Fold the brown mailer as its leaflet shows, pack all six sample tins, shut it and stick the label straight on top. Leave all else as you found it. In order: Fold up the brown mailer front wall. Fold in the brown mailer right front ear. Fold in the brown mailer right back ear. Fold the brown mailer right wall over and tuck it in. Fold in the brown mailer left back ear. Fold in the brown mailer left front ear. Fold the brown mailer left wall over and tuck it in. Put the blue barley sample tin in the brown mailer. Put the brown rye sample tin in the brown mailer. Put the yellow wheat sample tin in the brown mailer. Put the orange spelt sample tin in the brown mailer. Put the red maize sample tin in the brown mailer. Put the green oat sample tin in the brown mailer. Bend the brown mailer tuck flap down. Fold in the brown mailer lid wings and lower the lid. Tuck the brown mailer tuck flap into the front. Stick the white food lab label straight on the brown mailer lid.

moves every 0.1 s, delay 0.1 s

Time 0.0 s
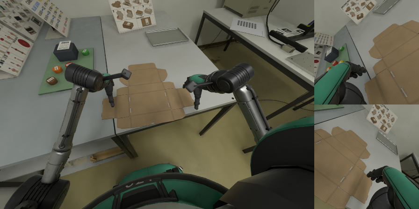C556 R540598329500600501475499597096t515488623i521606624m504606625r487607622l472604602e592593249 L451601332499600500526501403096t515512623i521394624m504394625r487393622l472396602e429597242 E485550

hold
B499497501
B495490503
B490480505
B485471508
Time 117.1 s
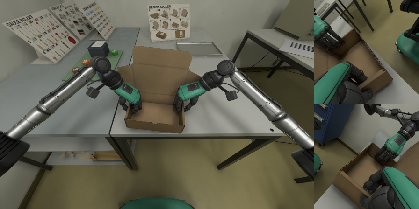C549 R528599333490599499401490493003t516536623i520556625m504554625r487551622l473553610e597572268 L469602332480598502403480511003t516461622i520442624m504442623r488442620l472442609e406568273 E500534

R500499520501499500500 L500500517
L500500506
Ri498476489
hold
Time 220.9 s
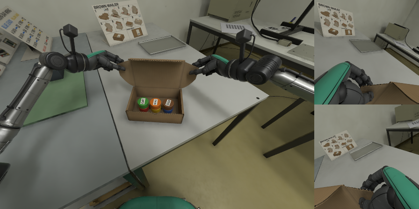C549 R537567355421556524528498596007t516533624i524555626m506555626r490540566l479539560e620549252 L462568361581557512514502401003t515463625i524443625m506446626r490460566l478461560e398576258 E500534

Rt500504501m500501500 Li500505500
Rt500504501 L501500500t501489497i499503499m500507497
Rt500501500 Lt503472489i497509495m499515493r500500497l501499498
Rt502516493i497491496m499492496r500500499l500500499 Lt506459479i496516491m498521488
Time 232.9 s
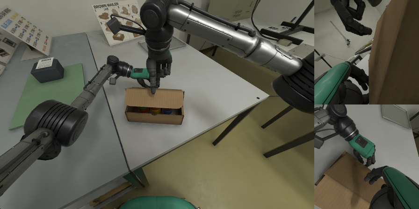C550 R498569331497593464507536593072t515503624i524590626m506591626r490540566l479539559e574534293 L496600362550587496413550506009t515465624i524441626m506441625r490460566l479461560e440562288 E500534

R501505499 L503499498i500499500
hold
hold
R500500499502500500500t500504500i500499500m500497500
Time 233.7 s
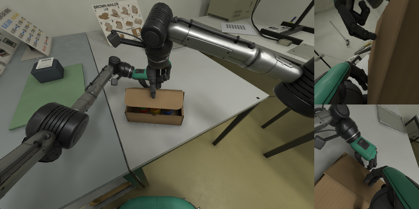C549 R498573331497597475507525596056t515510624i524583626m506581626r490540566l479539559e576536292 L497600361550587496413550506009t515466624i523441625m506441625r490460566l479461560e440564287 E500534

R500505500513500499500i500495500m500497500
R500506500514500499500t500507500i500497500m500497499r500500499l500501499
R500506500514500499500 Li501499500
R501507499514500499500i500499499r500500498l500501498
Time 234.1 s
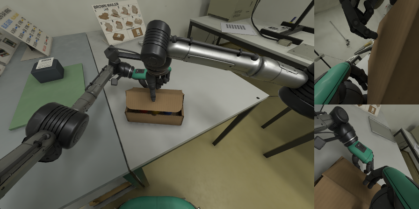C549 R497575332499600494507506600054t515508624i524577626m506576625r490540565l479539559e578537291 L497600361550587496413550506009t515466624i523441625m506441625r490460566l479461560e440564287 E500534

R501508500514500499500e505500498
R500508500513500499500
R500508500512500499500
R501510498512500499500t501510499m500499500r500501499
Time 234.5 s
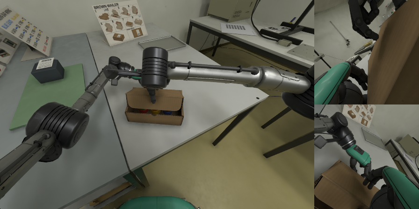C549 R497578332500599512507488599050t514510625i524576625m506575625r490540564l479540557e580538291 L497600362549587496413550506009t515466624i524441625m506441625r490460566l479461560e441564288 E500534

R501511496511500499500t501511499i500499500l500500499
R501512495511501500500t501512499m500498499
R500513495511501500500t501514499i500495500m500495499r500500499
R500515494512500499500t501514499i500494500m500494499r500500499l501500499
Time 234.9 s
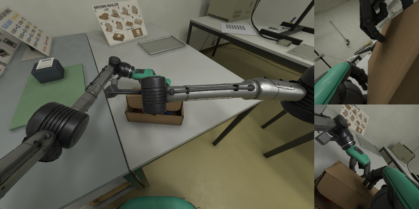C549 R497582330501596527507473596045t515515624i524576625m506574624r490541563l478540557e580540290 L497600362550587496413550506009t515466624i524441625m506441625r490460566l479461560e441564287 E500534

R500515494511500499500t501514498m500494499r500500498
R500511496507500499500t501510499m500494500l500501498
Rt501505499i500499500m500496500
Rl500500499
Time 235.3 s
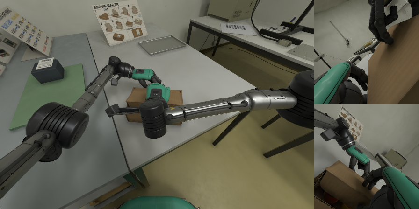C549 R497585328502592540507460591039t515518624i524572625m506573624r490541561l479540555e579543290 L497600362549587496413550506009t515466624i524441625m506441625r490460566l479461560e441564287 E500534

Rr500500499
Rl500500499 Li500499501
R501504500501500500500t500504500i500501500m500499500
R501506498504500500500t500495501i500510501m500509501r500500502l500500502e498500501
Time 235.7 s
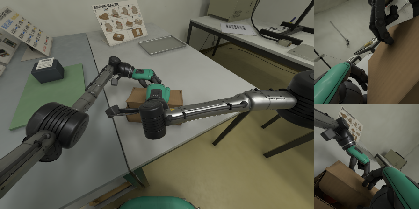C549 R497586328502591540506460591041t515516624i524573625m506573625r490541560l478540554e579543290 L497600362550587496413550506010t515466624i524440626m506441625r490460566l479461560e441564287 E500534

R500505497500500500500t500486501i500519501m500518501r500498503l500500502 Li500499500
R500502498492501500500t500484500i500519500m500520501r500498504l501498504
R500499498487501501500t500486499m500514500r500499503
R500499497486500501500t500493499l501499503
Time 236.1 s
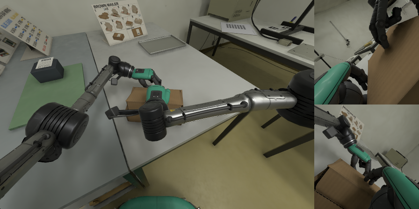C550 R497587327502593536507464593074t515502625i524591626m506591626r490539564l479539557e579543290 L497600361550587496413550506010t515466624i524440626m506441625r490460566l479461560e440564287 E500534

R500500496487500501500t500498500r500501501
R500501496488500500500t500501500r500501501 Li500500499
R500504495491500500500m500499500
R500507495493500500500m500497500e500500500
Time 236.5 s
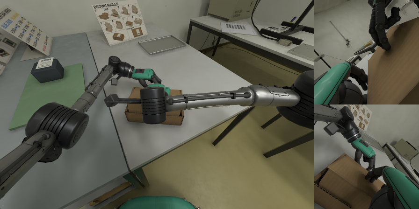C550 R497587325501598519507481598083t515498624i524596625m506597625r490540565l479539559e580543290 L497600361549587496413550506010t515466624i524440625m506441625r490460566l479461560e440564287 E500534

R500508494m500496500
R500508493498500500500i499497500m500495500
R500509494m500494500 Li500500501
R500510496m500493500
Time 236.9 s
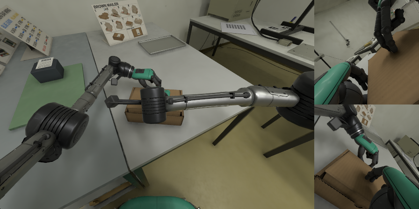C550 R497590323501599515507485599082t515499624i524595625m506598625r490540566l479539559e580543290 L497600361550587496413550506010t515466624i524440625m506441625r490460566l479461560e440564287 E500534

R500509498499500500500m500493500
R500507499m500493500 Li500501500
R500504499i501500500
R500503499i501501500m500494501
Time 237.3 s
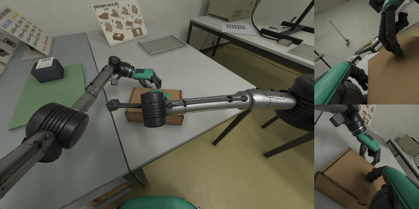C550 R497592322501599515507485599080t515499624i523593625m506595625r490540566l479539559e580545290 L497600361549587496413550506010t515466624i524440626m506441625r490460566l479461560e440564287 E500534

hold
Ri500501500
hold
hold
R500489499t500504500i500496500m500494500 L491485506t500504500i500497499m500496500
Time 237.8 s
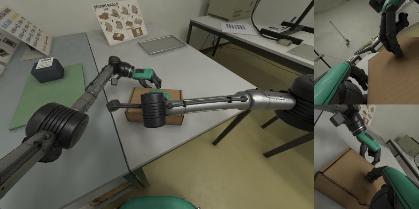C550 R497592322501599515507485599080t515499624i524594625m506594625r490540566l479539559e580545290 L497600361549587496413550506010t515466624i524441626m506441625r490460566l479461560e440564287 E500534

R501475500t500509500i500490500m500490500 L482470512t500509500i500490499m500491500
R505463503501497500500t500512500i500487500m500488500e509481499 L472460512501499500500t500514500i500485500m500486500
R510461506502494501500t500512500i500487500m500488500e517479495 L466460507501498501500t500517500i500482500m500483500
R517459511504491501500t500511500i500487500m500488500e529480489 L459461504502495503500t500518500i500483500m500482500
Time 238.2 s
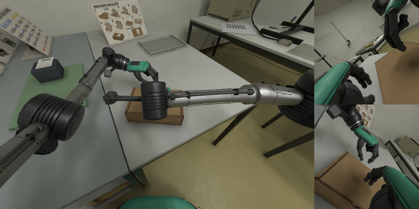C550 R498584322500599515506485599064t515506624i524585625m506585625r490540566l479539559e581541290 L490590365550587497413550506025t515473624i524432625m506433625r490460566l479461560e438558290 E500534

R524460515506488502500t500511500i500488500m500488500e539483481 L456466503502492505500t500519500i500483500m500482500
R528460518507485502500t500510500i500488500m500488500 L454474503504488506500t500519500i500483500m500482500e460509486
R530461519507484502500t500510500i500488500m500488500 L454479503505485508500t500519500i500482500m500482500e459510483
R529461518507484502500t500510500i500489500 L455484502506484509500t500517498i500485499m500483500e462509481
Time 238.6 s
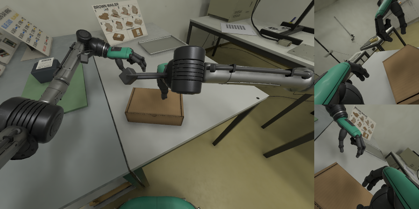C549 R507567329495597523490477597035t515520624i524570625m506570625r490540566l479539559e596534283 L472576367544590506410544498070t515495625i524410625m507410625r490460566l479461560e424559286 E500534

R529460518507485502500t500510500i500495500m500495500 L457484503506483508500
R530460518507485502500t500502500m500499500 L457484503506483508500i500495499
R530462518507485502500t501510497i499494498m500493497r500500499l500500499 L457485503506483509500
R530462518508484502500t500501500i500498500m500498500r500500501l500500501 L457486504506484509500i500499500
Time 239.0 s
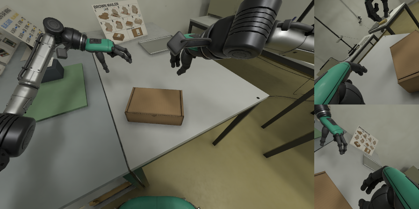C550 R519550336487594530469467589016t515530624i524561625m506561625r490540566l479539559e611530270 L453569369529593523408533479096t515512623i524395624m507394626r490460566l479461560e410562279 E500534

R528464518507485502500t500503500 L457486504506484509500
R518476511505491502500t500500501l500500501 L457485504506483509500
R506491504t501513496i499494498m500494497r500500499l500500499 L457485504506483509500
Rt500501500i500501500m500501500r499500500l500500499 L457485504506483509500
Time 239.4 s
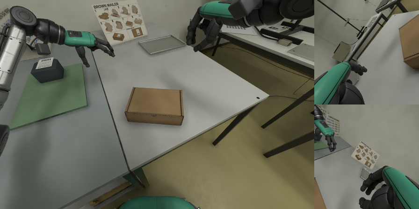C550 R529536343478591536454458578011t515533624i524559625m506559625r491540566l479539560e617529261 L434563371509593535412524459096t515512623i524394624m507394625r490460566l479461560e400560272 E500534

Ri500501501m500501501 L457486504506484509500
Ri500504501m500504502 L457486504506484509500
L458486504506483509500
L458486504506483509500
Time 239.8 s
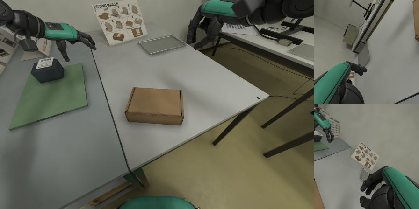C550 R529536343478590537454457578009t515535624i524559626m506559625r490540566l479539559e617529261 L415557373488590543422518441096t515512623i524394624m507394625r490460566l479461560e393557267 E500534

L458486505506483510500
L457485505506483510500
L457486505506483510500
L458486505506484509500
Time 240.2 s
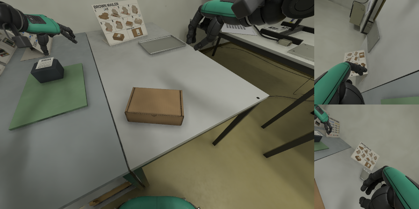C550 R529536343478590537454457578010t515534624i523560625m506560626r490540566l479539559e617529261 L396551375465583544437514424096t515512623i524394624m507394625r490460566l479461560e389554264 E500534

L457486506506484509500
L457486506507483510500
L458486506507483510500
L458487506506483510500
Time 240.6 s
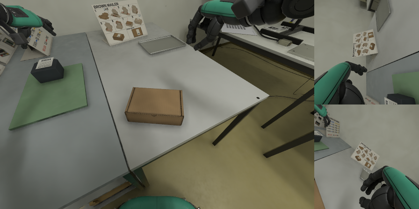C550 R529536343478590537454457578010t515534624i523560625m506560626r490540566l479539559e617529261 L377545377445573540455514412096t515512623i524394624m507394625r490460566l479461560e388552264 E500534

L457487506506483509500
L457487506506483509500
L458487507506483510500
L458487507506483510500
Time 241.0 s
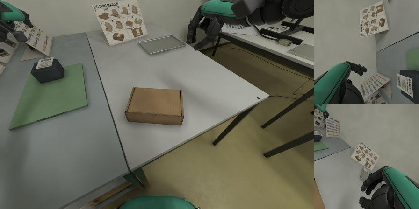C550 R529536343478590537454457578010t515534624i523560625m506560626r490540566l479539559e617529261 L358539379428562530475518405096t515512623i524394624m507394625r490460566l479461560e389549267 E500534

L461487506506485509500
L475492504504490506500
L491497502
hold
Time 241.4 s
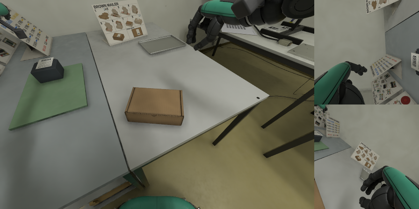C550 R529536343478590537454457578010t515534624i523560625m506560626r490540566l479539559e617529261 L342533380416552518493523403096t515512623i524394624m507394625r490460566l479461560e393545272 E500534

L501500500500500501500
hold
hold
hold
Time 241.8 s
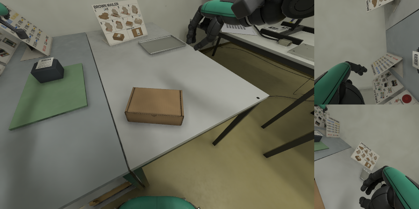C550 R529536343478590537454457578010t515534624i523560625m506560626r490540566l479539559e617529261 L342533381416550518494523403096t515512623i524394624m507394625r490460566l479461560e393546272 E500534

Li499500500m500502500
Li497500500m499519498
Li494500500m498548484
Li493500499m499558459
Lm501541453
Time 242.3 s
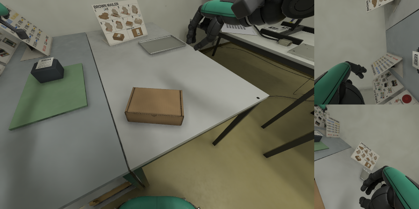C550 R529536343478590537454457578010t515534624i523560625m506560626r490540566l479539559e617529261 L342534381416550518494523403093t515512623i521394624m505415623r490460566l479461560e393546272 E500534

Li497500500m501517466
Lm501503486
Lm500501495
hold
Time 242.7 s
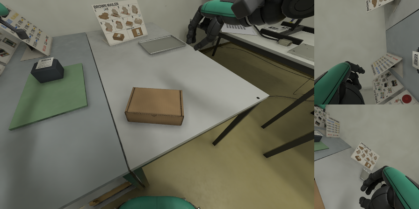C550 R529536343478590537454457578010t515534624i523560625m506560626r490540566l479539559e617529261 L342534381416551518494523403072t515513623i515394624m506456577r490460566l479461560e393546272 E500534

hold
hold
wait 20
Le495494496
Le492489494
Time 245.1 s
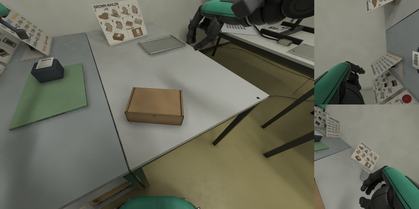C550 R529536343478590537454457578010t515534624i523560625m506560626r490540566l479539559e617529261 L342534381416551518494523403072t515512623i515395624m506457574r490460566l479461560e394546272 E500534

Le491487493
Le492487494
L499499499e493487494
Le494487494
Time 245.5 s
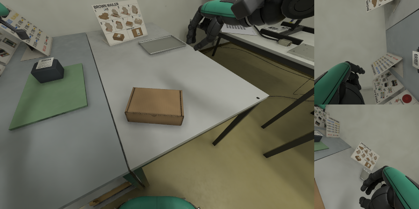C549 R529536343478590537454457578010t515534624i523560625m506560626r490540566l479539559e617529261 L342534381415550518494523403072t515512623i515395624m506457574r490460566l479461560e390541270 E500534

hold
hold
hold
hold
hold
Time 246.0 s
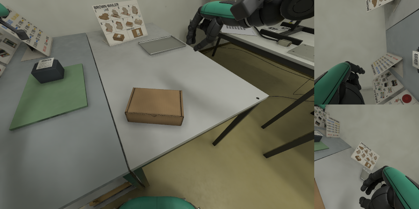C549 R529536343478590536454457578010t515534624i523560625m506560626r490540566l479539559e617529261 L342534381416551518494523403072t515512623i515395624m506457574r490460566l479461560e389538268 E500534

B502499499
B504498496
B506497494
B507496494
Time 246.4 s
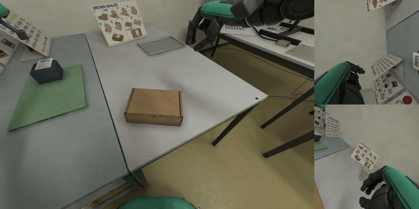C549 R529536343478590537454457578010t515534624i523560625m506560626r490540566l479539559e617529261 L342534381416551518494523403072t515512623i515395624m506457574r490460566l479461560e388538268 E500534

B507497495
B504498496
hold
hold
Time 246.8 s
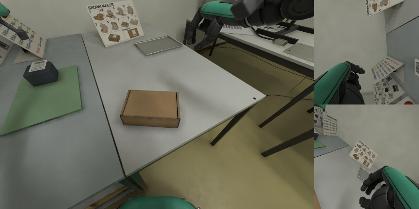C550 R529536343478590536454457578010t515534624i523560625m506560626r490540566l479539559e617529260 L342534381416551518494523403072t515512623i515395624m506457574r490460566l479461560e388538268 E500534

hold
hold
hold
hold
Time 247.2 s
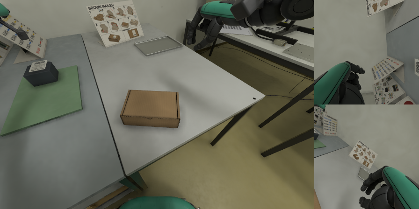C549 R529536343478590537454457578010t515534624i523560625m506560626r490540566l479539559e617529261 L342534381416551518494523403072t515512623i515395624m506457574r490460566l479461560e389538269 E500534

hold
hold
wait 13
R500503500e499508502 L500504500e500506502
R500511501e498522507 L500512501e501518504
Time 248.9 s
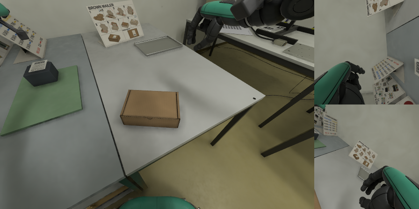C549 R529536343478590537454457578010t515534624i523560625m506560626r490540566l479539559e617529261 L342534381416551518494523403072t515512623i515395624m506457574r490460566l479461560e389538269 E500534

R500520502499500500500e498536511 L500522502499500500500e501530506
R499526503e498542512 L500527503e500537506
R499529502499500500500e498543511 L500529502499500500500e498538506
R500526501e499540510 L500526501e497536505
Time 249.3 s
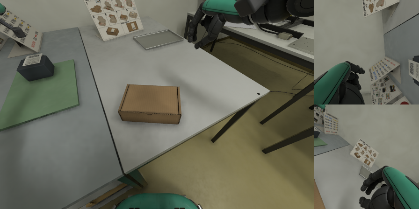C551 R529537341478591536454458578010t515534624i523560625m506560626r490540566l479539559e617535261 L342535378416551517493522403072t515512623i515395624m506457574r490460566l479461560e389541267 E500534

R500522499e499537510 L499522499e497534505
R500520499e499535510 L499520499e497532505
R500519500e499534511 L500520500e497531505
R500519500e498534512 L500519500e497531506
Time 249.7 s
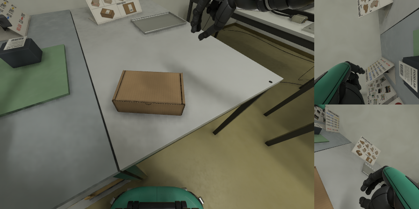C555 R529534335478591535454458578010t515534624i523560625m506560626r490540566l479539559e616537259 L342532372416551517493522403072t515512623i515395624m506457574r490460566l479461560e388543262 E500534

R500519500e498535512 L500519500e497532506
R500519499e498535513 L500517499e498532506
R500518499e497536514 L500517498e498533506
R500515498e495536515 L500514498e498532507
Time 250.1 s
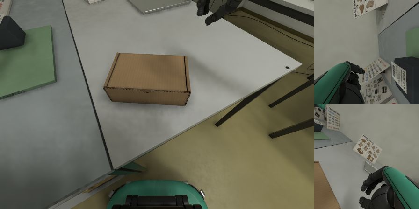C559 R529529328478591535454458578010t515534624i523560625m506560626r490540566l479539559e615538257 L342527365416551517493522403072t515512623i515395624m506457574r490460566l479461560e386542258 E500534

R500509498501500500500e494534518 L500509498501500500500e499530509
R500501497e493524515 L500500497e501520508
R500497497501500500500e495511508 L500496497
hold
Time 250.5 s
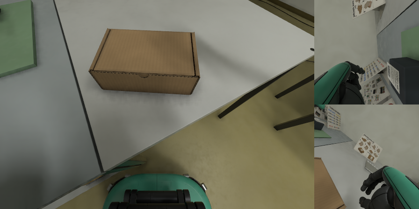C563 R529520321478591536454458578010t515534624i523560625m506560626r490540566l479539559e613538258 L342518358416551518493523403072t515512623i515395624m506457574r490460566l479461560e386541255 E500534

L500500499
hold
hold
hold
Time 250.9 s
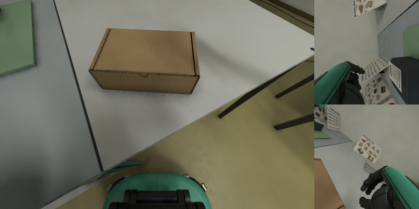C563 R529519321478590537454457578010t515534624i523560625m506560626r490540566l479539559e613539259 L342517358416551518493523403072t515512623i515395624m506457574r490460566l479461560e386541256 E500534

hold
hold
hold
hold
hold
